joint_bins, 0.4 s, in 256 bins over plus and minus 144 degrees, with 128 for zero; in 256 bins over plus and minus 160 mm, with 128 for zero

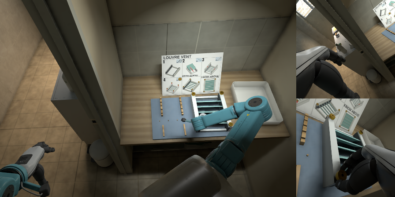R joints 15 100 -45 136 42 -84 139, 281 -492 97, 0 0 -100, 13 -99 0, 23, tips 14 28 124, 21 66 125, 4 65 124. L joints 125 36 -48 79 95 -115 17, 434 217 600, 0 0 -100, -82 57 0, 96, tips 15 12 123, 21 -106 124, 4 -106 125. Torso joints 315. Base. Camera 73 108 1216, 43 -38 -82, -71 -70 -4

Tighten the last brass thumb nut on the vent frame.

127 130 127 129 125 132 126 57 128 127 128 127 128 128 128 129 128 128 128 128 128 128 128 128 255 128 128 128 128 128 128 128 128 128 128 128 128 128
